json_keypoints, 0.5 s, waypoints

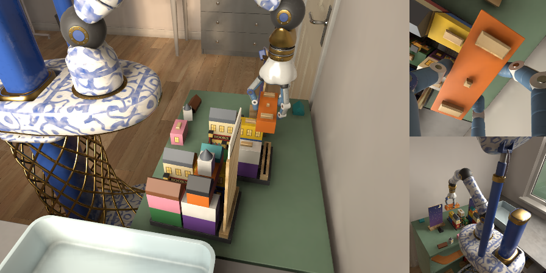R 564 -61 196, 1 0 -100, 99 -15 1, 59, tips 0 -43 147, 30 18 147, -29 18 147. Base. Camera 434 -728 649, -7 76 -65, 100 8 -1
{"arm": {"points": [563.4, -61.7, 316.1, 525.4, -55.2, 195.8, 603.3, -67.4, 196.4], "thumb": [0.0, -42.9, 146.7], "index": [30.0, 18.0, 146.6], "middle": [-29.1, 18.1, 147.0]}, "base": [0.0, 0.0, 0.000]}

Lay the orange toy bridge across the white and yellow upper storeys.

{"arm": {"points": [517.7, -89.6, 298.8, 486.0, -84.1, 178.8, 549.3, -94.6, 178.8], "thumb": [0.0, -30.2, 144.0], "index": [25.6, 10.0, 144.7], "middle": [-24.3, 9.7, 145.0]}, "base": [-0.1, -0.1, 0.000]}
